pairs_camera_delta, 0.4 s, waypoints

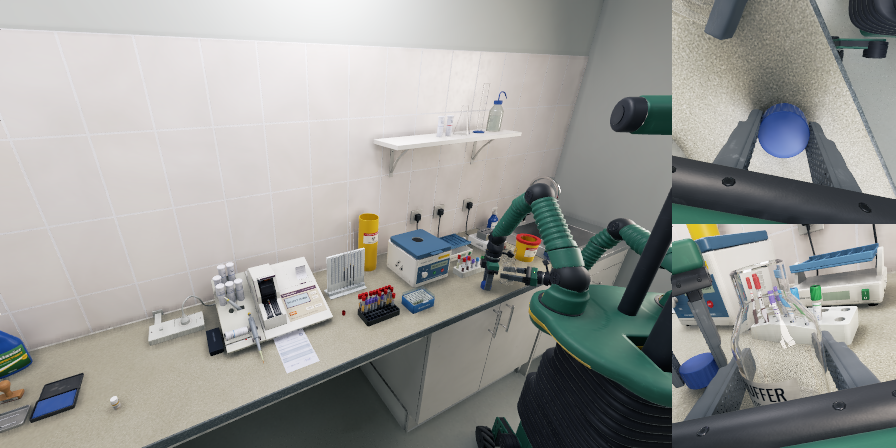R 854 245 1590, -83 -8 54, 54 -35 77, 69. L 739 298 1539, 1 91 41, -26 40 -88, 45. Base. Camera 1787, -1 -91 -41

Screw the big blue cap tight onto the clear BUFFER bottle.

R: position x=+0 y=+1 z=+0 rotation rx=+0.2 ry=-0.1 rz=+0.1 grip=-10 | L: position x=+23 y=-78 z=-23 rotation rx=-0.4 ry=-22.0 rz=-10.0 grip=-10 | base forward=+0 left=+0 turn_left=+0.0
